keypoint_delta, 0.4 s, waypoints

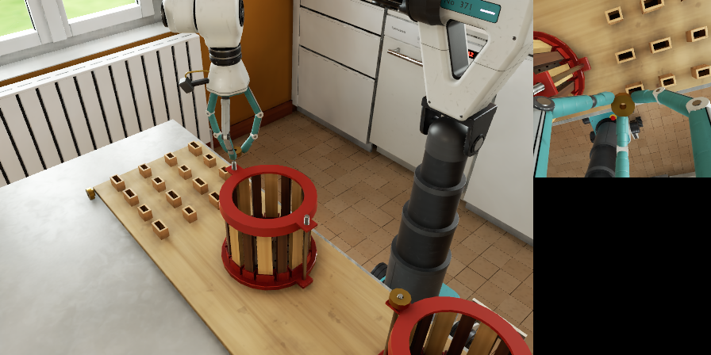R -78 586 828, 2 100 -3, 13 2 99, 24, tips 0 -17 199, 16 10 199, -16 10 199. Base. Camera 1635, -1 62 78, 100 2 0

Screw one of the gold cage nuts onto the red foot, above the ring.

R500469494519501522478500485t500512496i485491495m517491494 B500500500
